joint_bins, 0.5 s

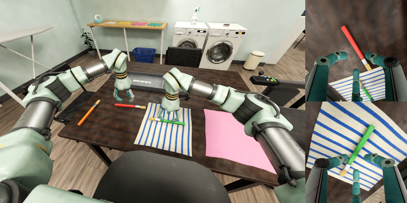R joints 80 11 -81 91 -141 120 38, 489 8 57, 0 0 -100, -100 0 0, 46, tips 0 -31 146, 27 16 146, -26 15 146. L joints 82 41 -76 84 -139 122 4, 561 274 84, -1 0 -100, 100 7 -1, 52, tips 0 34 147, 29 -17 147, -29 -17 146. Torso joints 242. Base. Camera 108 18 536, 70 14 -70, 20 -98 0

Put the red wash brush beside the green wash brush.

128 128 128 128 128 128 128 82 128 128 128 128 128 128 128 128 128 118 126 129 125 127 118 131 93 128 128 128 128 128 128 128 128 128 128 128 128 128
